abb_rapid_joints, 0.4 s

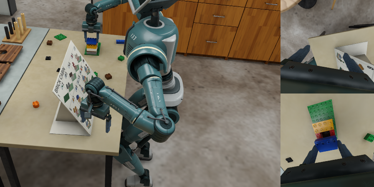R joints 106 74 -113 116 -90 81 128, 389 -345 859, 1 0 -100, -100 -5 -1, 63. L joints -48 68 60 134 86 -108 92, 249 419 899, -1 0 -100, 92 -40 -1, 110. Torso joints 317. Base. Camera 117 1258 1802, -4 -76 -64, -99 -3 10
T_ROB_R: MoveAbsJ [106.2,74.3,-113.3,115.8,-89.6,81.0,127.7], vmax, fine, tool0;
T_ROB_R: g_MoveTo 62.5;
T_ROB_L: MoveAbsJ [-48.0,68.2,60.4,133.9,86.4,-107.8,91.9], vmax, fine, tool0;
T_ROB_L: g_MoveTo 110.0;
Set_torso [317.1];
Set_base [0.0,0.0,0.0];

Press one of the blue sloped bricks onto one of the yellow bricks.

T_ROB_R: MoveAbsJ [104.1,73.9,-114.0,115.5,-91.1,78.8,128.1], vmax, fine, tool0;
T_ROB_R: g_MoveTo 52.7;
T_ROB_L: MoveAbsJ [-48.0,68.4,60.3,133.8,86.5,-107.7,92.1], vmax, fine, tool0;
Set_base [-0.1,0.1,0.0];
